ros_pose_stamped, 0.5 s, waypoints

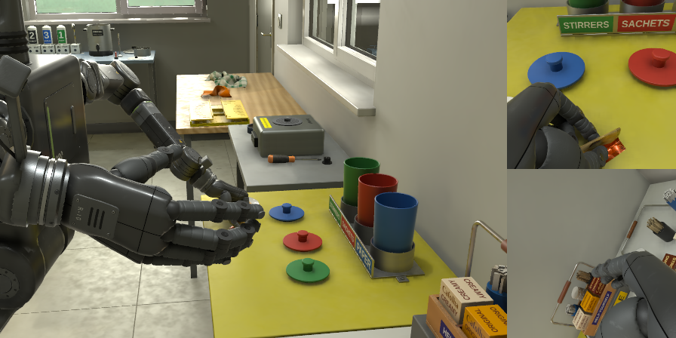R 382 -469 461, 64 76 -8, 70 -63 -34, 96, tips 15 -12 123, 21 106 124, 4 106 125, -13 107 122, -28 104 102. L 379 367 12, 26 -48 -84, -88 -47 0, 0, tips 18 -36 123, 17 -50 123, 7 -43 68, -10 -40 60, -21 -40 54. Base. Camera 433 -979 662, -2 94 -34, 100 1 0
right_pose: {position: {x: 0.3819, y: -0.4686, z: 0.4613}, orientation: {x: -0.710, y: -0.190, z: -0.557, w: 0.387}}
right_gripper: {position: 0.0960}
right_thumb: {thumb_x: 0.0149, thumb_y: -0.0120, thumb_z: 0.1231}
right_index: {index_x: 0.0211, index_y: 0.1056, index_z: 0.1242}
right_middle: {middle_x: 0.0039, middle_y: 0.1063, middle_z: 0.1253}
right_ring: {ring_x: -0.0126, ring_y: 0.1067, ring_z: 0.1216}
right_little: {little_x: -0.0282, little_y: 0.1044, little_z: 0.1022}
left_pose: {position: {x: 0.3788, y: 0.3673, z: 0.0122}, orientation: {x: 0.823, y: -0.493, z: 0.242, w: 0.144}}
left_gripper: {position: 0.0000}
left_thumb: {thumb_x: 0.0178, thumb_y: -0.0359, thumb_z: 0.1229}
left_index: {index_x: 0.0175, index_y: -0.0497, index_z: 0.1230}
left_middle: {middle_x: 0.0066, middle_y: -0.0434, middle_z: 0.0682}
left_ring: {ring_x: -0.0097, ring_y: -0.0400, ring_z: 0.0604}
left_little: {little_x: -0.0212, little_y: -0.0396, little_z: 0.0544}
base: {forward: 0.0000, left: 0.0000, turn_left: 0.000}

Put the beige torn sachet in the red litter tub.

right_pose: {position: {x: 0.3822, y: -0.4681, z: 0.4613}, orientation: {x: -0.711, y: -0.190, z: -0.556, w: 0.387}}
left_pose: {position: {x: 0.3785, y: 0.3678, z: 0.0243}, orientation: {x: 0.825, y: -0.492, z: 0.237, w: 0.145}}
left_thumb: {thumb_x: 0.0163, thumb_y: -0.0455, thumb_z: 0.1202}
left_index: {index_x: 0.0190, index_y: -0.0401, index_z: 0.1208}
left_middle: {middle_x: 0.0066, middle_y: -0.0445, middle_z: 0.0633}
left_ring: {ring_x: -0.0097, ring_y: -0.0417, ring_z: 0.0559}
left_little: {little_x: -0.0215, little_y: -0.0414, little_z: 0.0514}
base: {forward: 0.0001, left: -0.0003, turn_left: 0.000}
